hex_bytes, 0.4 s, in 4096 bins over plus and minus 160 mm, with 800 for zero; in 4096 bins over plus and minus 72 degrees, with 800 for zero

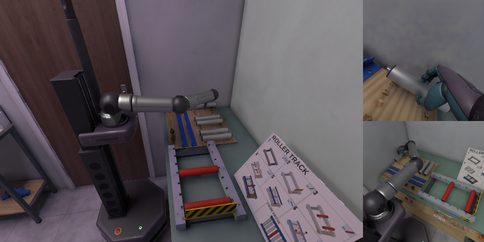R 161 661 1250, -5 95 30, -12 -30 95, 31, tips 15 22 124, 24 68 125, 6 68 125, -9 40 59, -21 40 54. Base. Camera 745, -2 55 84, 100 3 0

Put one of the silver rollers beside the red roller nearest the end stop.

8048057FA800800800D378008008008008008008008008007F58157E57FA8107ED800800800
